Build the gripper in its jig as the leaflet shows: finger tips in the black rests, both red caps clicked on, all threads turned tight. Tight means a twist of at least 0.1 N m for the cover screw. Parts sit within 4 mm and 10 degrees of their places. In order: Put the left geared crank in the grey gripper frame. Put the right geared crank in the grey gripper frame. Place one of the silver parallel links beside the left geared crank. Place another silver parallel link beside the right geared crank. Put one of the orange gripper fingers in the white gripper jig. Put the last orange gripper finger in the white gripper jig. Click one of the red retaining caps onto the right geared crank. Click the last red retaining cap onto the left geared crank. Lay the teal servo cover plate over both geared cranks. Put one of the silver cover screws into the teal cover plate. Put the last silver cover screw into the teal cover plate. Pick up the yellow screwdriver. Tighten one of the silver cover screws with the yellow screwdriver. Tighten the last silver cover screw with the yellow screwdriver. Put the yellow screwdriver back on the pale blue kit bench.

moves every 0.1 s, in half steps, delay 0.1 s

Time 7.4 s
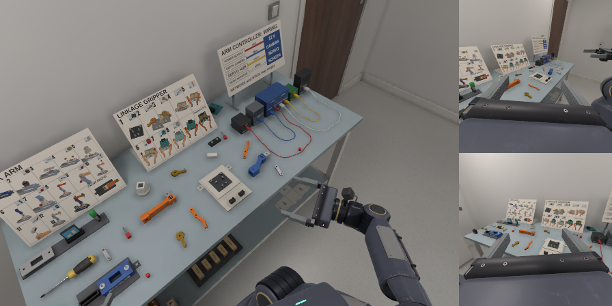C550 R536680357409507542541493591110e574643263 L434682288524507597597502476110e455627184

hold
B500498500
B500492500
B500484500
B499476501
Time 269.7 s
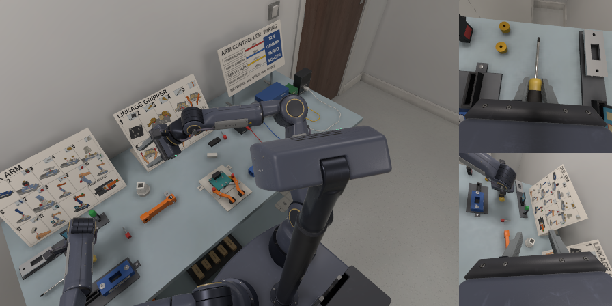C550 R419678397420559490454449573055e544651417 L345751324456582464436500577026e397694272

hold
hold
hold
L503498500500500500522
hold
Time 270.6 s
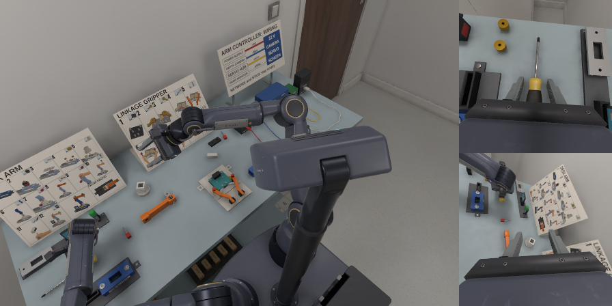C550 R419678397420559490454449573055e544651417 L345752324456582464436500577048e397695272

L503492500
L503482500
L506466500
L507450502
L511434506501500501522
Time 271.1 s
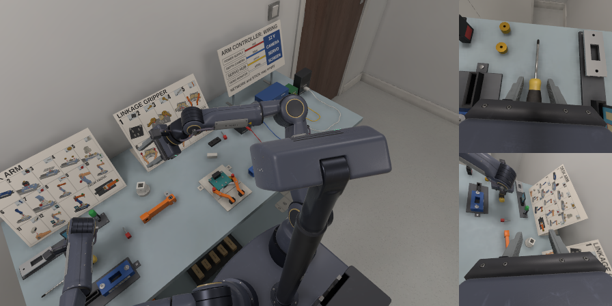C550 R419678397420559490454449573055e544651417 L346749324456582464436500577048e398693272

L517420512
L519420515e511440517
L521428516e516428520
L518438513e518432519
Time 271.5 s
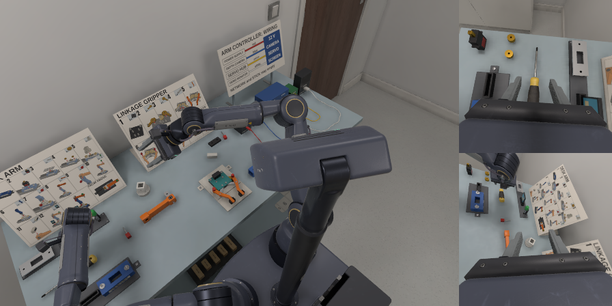C550 R419678397420559490454449573055e544651417 L348734327456582464436499577065e399684273

L517452509e511458514
L511468506
hold
hold
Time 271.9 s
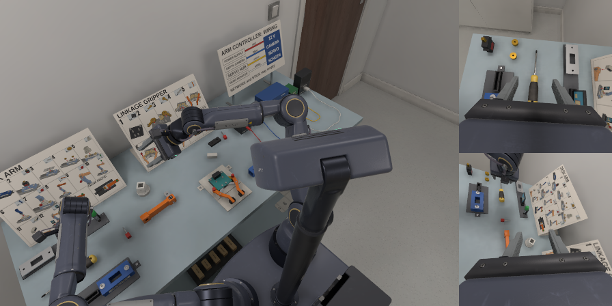C550 R419678397420559490454449573055e544650417 L351724329456582464436499577070e402673276

hold
hold
hold
hold
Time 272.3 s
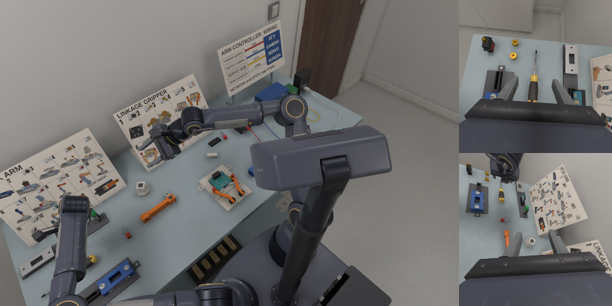C550 R419678397420559490454449573055e544650417 L351724329456582464436499577070e402673276

hold
L501498499
hold
hold
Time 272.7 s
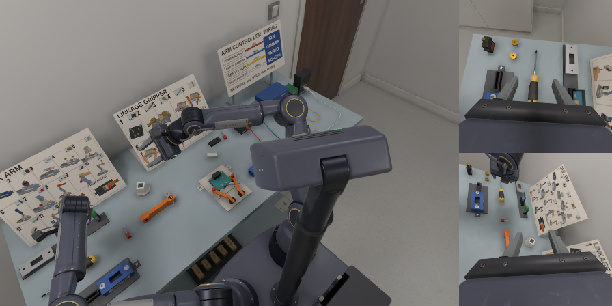C550 R419678397420559490454449573055e544650417 L351724329456582464436499577070e402673276

hold
hold
hold
hold
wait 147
done
